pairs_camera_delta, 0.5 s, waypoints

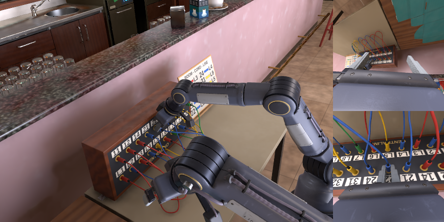R -29 63 1180, -39 57 73, -58 47 -67, 12. L 10 179 685, -21 42 88, -89 30 -35, 110. Base. Camera 832, -8 -85 -51

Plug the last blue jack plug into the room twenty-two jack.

R: position x=+0 y=-1 z=+0 rotation rx=+0.5 ry=-0.5 rz=+0.6 grip=+17 | L: position x=-1 y=+0 z=+1 | base forward=+0 left=+0 turn_left=+0.0
